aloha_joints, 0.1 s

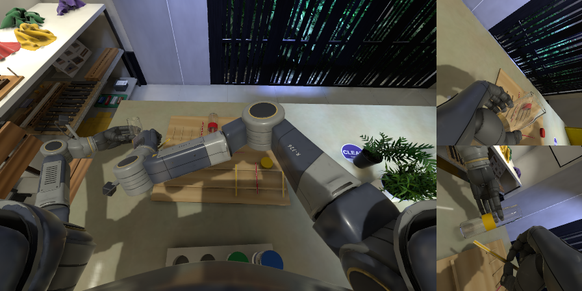R joints -25 75 -94 81 21 -90 70, 408 212 171, 40 -20 -89, 79 57 22, 0, tips 18 36 106, 19 53 107, 7 45 63, -10 42 56, -22 42 51. L joints 78 40 -61 63 106 -80 22, 491 320 149, 4 -100 -2, -87 -5 49, 41, tips 14 -18 124, 22 -74 125, 4 -74 126, -13 -75 121, -27 -70 109. Torso joints 572. Base. Head 0 57. Camera 103 3 669, 54 0 -84, 0 -100 0
[1.359, 0.691, -1.060, 1.094, 1.851, -1.398, 0.387, 0.43, 0.014, -0.018, 0.124, 0.022, -0.074, 0.125, 0.004, -0.074, 0.126, -0.013, -0.075, 0.121, -0.027, -0.070, 0.109, -0.444, 1.307, -1.643, 1.416, 0.369, -1.575, 1.216, 0.00, 0.018, 0.036, 0.106, 0.019, 0.053, 0.107, 0.007, 0.045, 0.063, -0.010, 0.042, 0.056, -0.022, 0.042, 0.051, 0.572, 0.000, 0.000, 0.000, 0.000, 0.999]

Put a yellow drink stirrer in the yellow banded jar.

[1.359, 0.691, -1.060, 1.094, 1.851, -1.398, 0.388, 0.27, 0.016, -0.056, 0.111, 0.021, -0.053, 0.120, 0.005, -0.062, 0.121, -0.012, -0.070, 0.121, -0.027, -0.069, 0.109, -0.392, 1.403, -1.692, 1.389, 0.389, -1.396, 0.978, 0.00, 0.018, 0.042, 0.103, 0.020, 0.048, 0.104, 0.007, 0.045, 0.063, -0.010, 0.042, 0.056, -0.021, 0.042, 0.052, 0.571, 0.000, 0.000, 0.000, -0.001, 0.997]
